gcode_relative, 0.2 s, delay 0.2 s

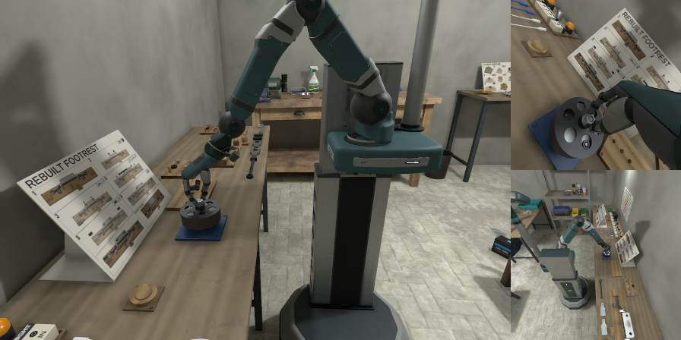R 223 -507 103, 0 0 -100, 28 -96 0, 1, tips 4 36 124, 24 58 125, 7 45 69. Base. Camera 966 -264 508, -92 -9 -39, -8 100 -4

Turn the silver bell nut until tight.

G91 G1 X0.0 Y0.0 Z0.0 A0.0 B0.0 C0.0 S6.5
M100 (thumb) -3.2 -4.4 0.0
M100 (index) 3.0 3.4 0.1
